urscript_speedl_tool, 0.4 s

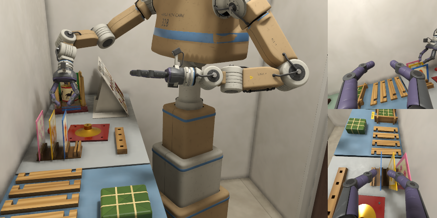R -384 355 1093, 10 74 -67, -98 -3 -18, 23, tips 0 -20 146, 0 20 147. L -83 187 879, -99 -8 -13, -15 24 96, 36, tips 0 26 145, 0 -26 147. Base. Camera 1341, 1 32 95, 100 -2 0

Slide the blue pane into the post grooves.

speedl(in_tool([-0.001, 0.002, 0.031, 0.02, 0.00, -0.02]), a=5) # right
rq_move(207) # right
set_thumb([0.000, 0.000, 0.000]) # right
set_index([0.000, 0.000, 0.000]) # right
speedl(in_tool([0.001, 0.001, -0.001, 0.00, 0.00, 0.00]), a=5) # left
rq_move(182) # left
set_thumb([0.000, 0.000, 0.000]) # left
set_index([0.000, 0.000, 0.000]) # left
set_base([0.000, 0.000, 0.000])
